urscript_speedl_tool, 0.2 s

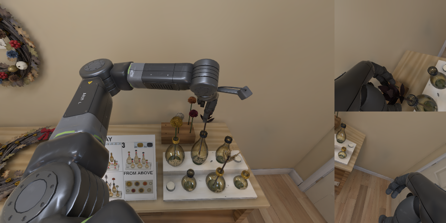R 533 230 -98, 0 100 0, 30 0 95, 43, tips 15 18 124, 24 76 126, 7 76 125, -10 40 66, -21 39 60. L 156 335 424, 0 100 3, -47 3 -88, 35, tips 15 -18 125, 24 -70 126, 6 -67 125, -9 -40 62, -22 -39 56. Base. Head 43 37. Camera 1495, 0 60 80, 100 0 0

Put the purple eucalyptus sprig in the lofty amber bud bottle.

speedl(in_tool([0.000, 0.000, 0.000, 0.00, 0.00, 0.00]), a=5) # right
rq_move(140) # right
set_thumb([0.000, 0.000, 0.000]) # right
set_index([0.000, 0.000, 0.000]) # right
set_middle([0.000, 0.000, 0.000]) # right
set_ring([0.000, 0.000, 0.000]) # right
set_little([0.000, 0.000, 0.000]) # right
speedl(in_tool([-0.004, 0.004, 0.002, 0.00, 0.00, 0.00]), a=5) # left
rq_move(200) # left
set_thumb([0.000, 0.000, 0.000]) # left
set_index([0.000, 0.000, 0.000]) # left
set_middle([0.000, 0.000, 0.000]) # left
set_ring([0.000, 0.000, 0.000]) # left
set_little([0.000, 0.000, 0.000]) # left
set_base([0.000, 0.000, 0.00])
set_head([0.00, 0.00])
